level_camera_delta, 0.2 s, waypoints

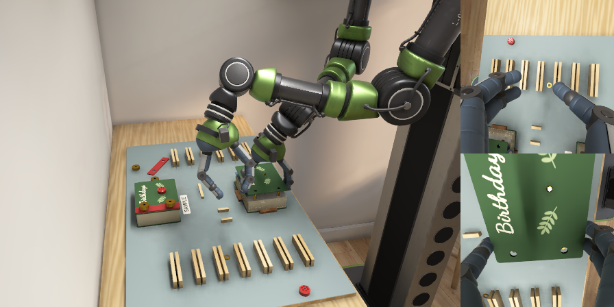R 105 588 899, -1 100 3, 97 0 23, 108, tips 0 -63 146, 12 63 147, -12 63 147. L 10 461 693, 27 87 -42, -96 19 -22, 39, tips 0 29 145, 12 -28 146, -12 -28 147. Base. Camera 1484, 1 48 88, 100 -1 0

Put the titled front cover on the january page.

R500511500500500500485t500514502i500488502m500488502 L500500500500500500499t500499500i500500500m500500500 B500500500
